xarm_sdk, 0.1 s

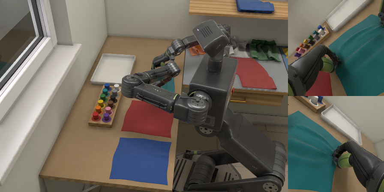R 396 -294 15, 1 3 -100, 98 19 2, 0, tips 17 46 121, 24 59 125, 6 56 124, -10 43 56, -22 42 51. L 348 -90 12, 0 -3 -100, -98 -18 1, 0, tips 14 -51 117, 24 -43 123, 6 -61 121, -10 -40 61, -21 -39 55. Base. Camera -163 1258 1141, 31 -72 -62, -92 -38 -1
right.set_servo_cartesian([396.0, -294.4, 14.8, 179.0, -1.5, 101.0])
right.set_gripper_position(0)
right.move_thumb(17.3, 46.3, 120.9)
right.move_index(23.8, 58.7, 125.2)
right.move_middle(5.9, 56.0, 124.1)
right.move_ring(-10.0, 42.8, 56.3)
right.move_little(-21.7, 41.7, 51.3)
left.set_servo_cartesian([347.9, -89.8, 12.2, 179.4, -1.8, -79.3])
left.set_gripper_position(0)
left.move_thumb(14.1, -51.5, 117.1)
left.move_index(24.0, -43.2, 122.7)
left.move_middle(5.6, -61.4, 121.2)
left.move_ring(-9.9, -39.9, 61.5)
left.move_little(-20.7, -39.4, 55.4)
base.move(0.0, 0.0, 0.0)

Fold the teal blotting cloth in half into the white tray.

right.set_servo_cartesian([396.0, -294.5, 14.8, 179.0, -1.5, 101.0])
right.move_thumb(18.4, 63.4, 112.9)
right.move_index(21.2, 44.7, 119.9)
right.move_middle(5.3, 45.7, 119.5)
right.move_ring(-10.1, 43.0, 56.1)
right.move_little(-21.3, 41.7, 51.3)
left.set_servo_cartesian([347.9, -89.7, 12.9, 179.3, -1.7, -79.3])
left.set_gripper_position(7)
left.move_thumb(15.1, -39.5, 124.1)
left.move_index(23.9, -47.0, 124.2)
left.move_middle(6.6, -63.4, 125.1)
left.move_ring(-9.9, -39.9, 66.5)
left.move_little(-20.7, -39.2, 59.2)
base.move(-0.1, 0.1, 0.0)
